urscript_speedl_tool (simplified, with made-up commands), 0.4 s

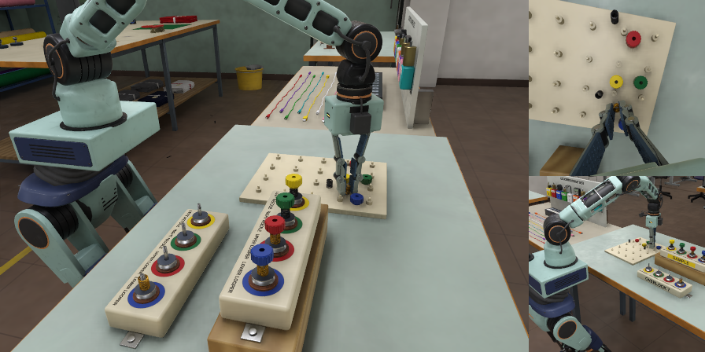R 160 379 695, 0 100 0, 99 0 15, 13. Base. Camera 1277, -2 46 89, 100 3 0

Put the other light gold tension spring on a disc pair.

speedl(in_tool([-0.015, -0.029, -0.152, 0.00, 0.00, -0.28]), a=5)
rq_move(235)
set_base([0.000, 0.000, 0.000])
